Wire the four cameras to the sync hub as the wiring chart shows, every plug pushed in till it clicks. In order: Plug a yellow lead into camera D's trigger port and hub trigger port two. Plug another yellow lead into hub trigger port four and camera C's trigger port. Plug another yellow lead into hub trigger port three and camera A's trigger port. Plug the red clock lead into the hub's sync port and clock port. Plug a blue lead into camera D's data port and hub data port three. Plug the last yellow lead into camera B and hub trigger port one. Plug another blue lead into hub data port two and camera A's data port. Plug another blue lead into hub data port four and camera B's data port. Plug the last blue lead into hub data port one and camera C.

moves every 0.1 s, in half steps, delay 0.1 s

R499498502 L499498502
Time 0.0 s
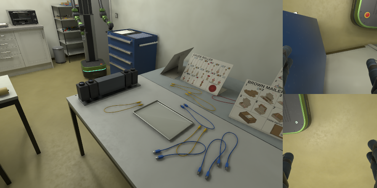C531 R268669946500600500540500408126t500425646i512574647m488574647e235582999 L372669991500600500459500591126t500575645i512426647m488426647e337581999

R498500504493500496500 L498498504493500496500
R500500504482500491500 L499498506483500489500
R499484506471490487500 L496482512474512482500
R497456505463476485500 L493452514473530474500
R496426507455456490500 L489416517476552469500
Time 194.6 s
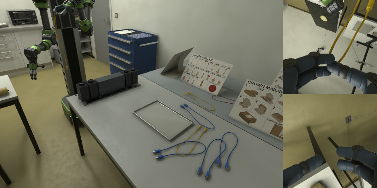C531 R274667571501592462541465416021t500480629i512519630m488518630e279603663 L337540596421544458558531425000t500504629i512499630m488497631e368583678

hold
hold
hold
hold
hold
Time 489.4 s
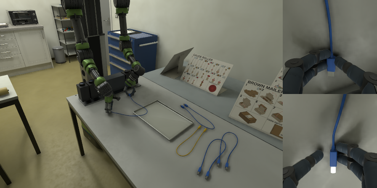C531 R445691500499600500481500402022t500480645i512519647m488519647e397604548 L479691556497600499403497478007t500516644i512493646m488490646e465607635

R516500557501532499500
R523500556500532500500
R526500553500532500500
R526500553499534499500
R526500553499534499500
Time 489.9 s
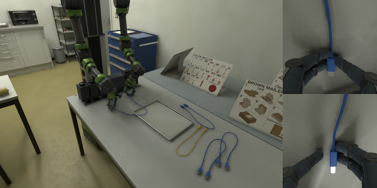C531 R449691512499600500457500410022t500480645i512519647m488519647e391607559 L479691556497600499403497478007t500516644i512493646m488490646e465607635

R526500553500532497500
R527500551501532499500
R523492544501526499500
R515476527500518500500i500501500
R505462511
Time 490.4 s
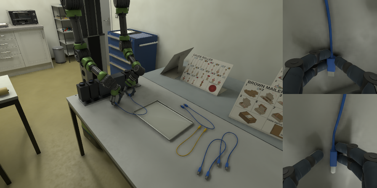C531 R455691522499600500438500422022t500480645i512518647m488519647e386609566 L479691556497600499403497478007t500516644i512493646m488490646e465607635

R500454503
R499460501
R500474500
hold
hold
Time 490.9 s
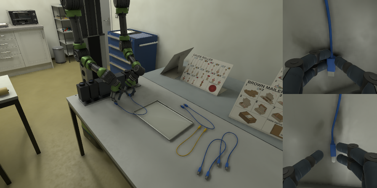C531 R455683523500600500436500423022t500480645i512519647m488519647e384609568 L479691556497600499403497478007t500516644i512493646m488490646e465607635

hold
hold
R500498503
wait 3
R493506496509500492500t500503500i500496500m500497500
R489514491516502485500t500504499i500496499m500496499
R483520488522504479500t500502500i500497500m500497500
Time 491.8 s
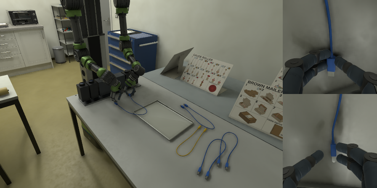C531 R455683523502600503436503423020t500481645i512518647m488518647e384609568 L479691556497600499403497478007t500516644i512493646m488490646e465607635

R483522488524504479500t500504499i500496499m500496499
R483522488524504479500t500509497i500493498m500493498
R483522488523502481500t500501500i500499500m500499500
R489518491514502486500t500497502i500502501m500502501
R494514497t500495502
